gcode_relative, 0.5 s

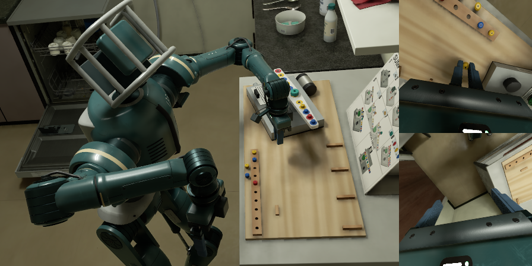R 382 -292 338, 0 0 -100, 0 100 0, 110. L 389 272 113, 0 0 -100, -58 81 0, 13. Base. Camera 709 -885 1236, -35 66 -66, 92 36 -13

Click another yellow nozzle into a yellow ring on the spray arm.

T2 G91 G1 X14.8 Y128.4 Z27.6 A0.0 B0.0 C0.0 S0.4
